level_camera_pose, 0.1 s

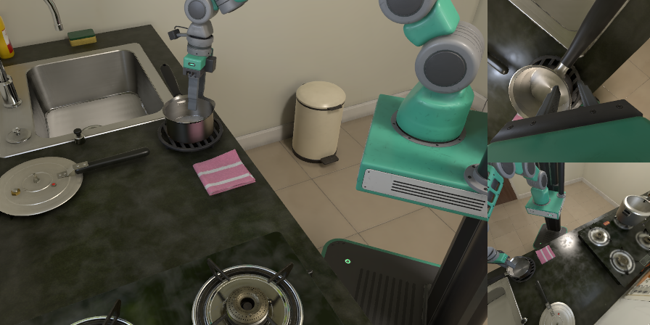R -135 666 1062, -12 99 -12, 23 14 96, 42. Camera 736, 0 64 77, 100 0 0
R466667516488599488523514596042

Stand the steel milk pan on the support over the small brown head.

R466667516488599488523514596002
